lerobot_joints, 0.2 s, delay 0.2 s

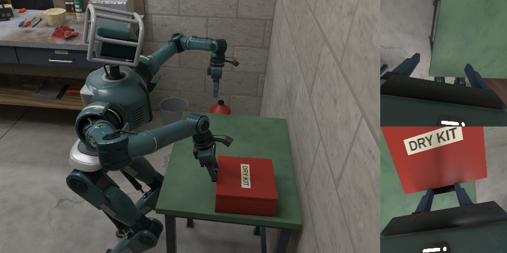R joints 130 53 -122 117 -84 70 -126, 457 -224 920, 30 3 -95, 10 -100 0, 52. L joints 112 72 -93 113 111 -94 47, 389 292 951, 2 -22 -98, 7 -97 22, 110. Torso joints 264. Base. Camera 545 -1124 1743, -16 80 -57, 98 20 0
{"right_j1.pos": 129.6, "right_j2.pos": 52.8, "right_j3.pos": -122.5, "right_j4.pos": 117.0, "right_j5.pos": -83.5, "right_j6.pos": 69.8, "right_j7.pos": -126.2, "right_grip.pos": 47, "left_j1.pos": 111.5, "left_j2.pos": 72.1, "left_j3.pos": -93.0, "left_j4.pos": 113.0, "left_j5.pos": 111.4, "left_j6.pos": -94.0, "left_j7.pos": 47.5, "left_grip.pos": 100, "t1.pos": 264.4, "forward.pos": 0.0, "left.pos": 0.0, "turn_left.pos": 0.0}

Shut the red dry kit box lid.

{"right_j1.pos": 129.5, "right_j2.pos": 52.8, "right_j3.pos": -122.3, "right_j4.pos": 116.7, "right_j5.pos": -83.5, "right_j6.pos": 69.8, "right_j7.pos": -126.5, "right_grip.pos": 50, "left_j1.pos": 111.6, "left_j2.pos": 72.1, "left_j3.pos": -93.0, "left_j4.pos": 112.9, "left_j5.pos": 111.5, "left_j6.pos": -94.0, "left_j7.pos": 47.5, "left_grip.pos": 100, "t1.pos": 264.1, "forward.pos": 0.1, "left.pos": 0.0, "turn_left.pos": 0.0}
